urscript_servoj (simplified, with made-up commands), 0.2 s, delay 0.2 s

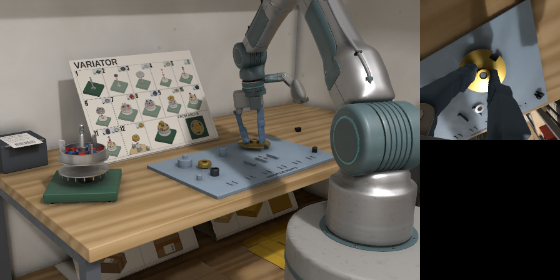R joints 26 42 87 -9 54 -155, 564 -292 37, -10 -10 -99, -70 -70 14, 27. Torso joints 107. Base. Camera -404 795 460, 71 -65 -28, -68 -74 1
servoj([0.4477, 0.7284, 1.5206, -0.1598, 0.9436, -2.7033])
rq_move(178)
set_torso([0.107])
set_base([0.000, 0.000, 0.0000])

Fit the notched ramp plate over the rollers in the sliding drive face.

servoj([0.4466, 0.7278, 1.5237, -0.1662, 0.9370, -2.6975])
rq_move(204)
